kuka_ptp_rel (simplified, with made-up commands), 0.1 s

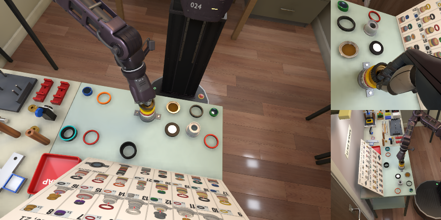R joints 107 55 -124 123 77 -47 26, 418 -146 111, -17 -17 -97, 68 69 -24, 0, tips 13 31 105, 21 43 106, 6 44 106, -8 36 47, -18 35 43. Torso joints 670. Base. Camera 712 -69 621, -46 0 -89, -16 98 8

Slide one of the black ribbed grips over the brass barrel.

PTP_REL {A1 -0.83, A2 2.01, A3 0.06, A4 1.18, A5 -2.73, A6 1.86, A7 0.58}
